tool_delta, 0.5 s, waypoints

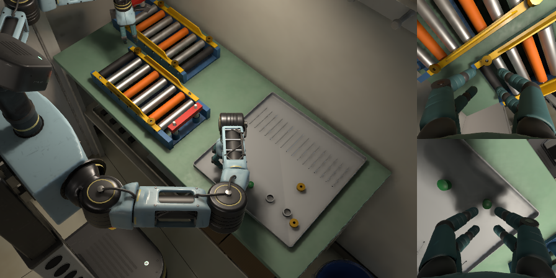R 69 1210 664, 0 100 0, -100 0 8, 26, tips 19 -21 131, 19 21 131, -19 21 131, -19 -21 131. L -287 1109 1138, 0 100 0, 21 0 -98, 34, tips 19 25 131, 19 -25 131, -19 -24 131, -19 24 131. Base. Camera 1264, 0 85 53, 100 0 0

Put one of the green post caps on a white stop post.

R500501521500500501501t500500500i500500500m500501500r500500500 L500500500500500500499t500500500i500500500m500500500r500500500 B500500500
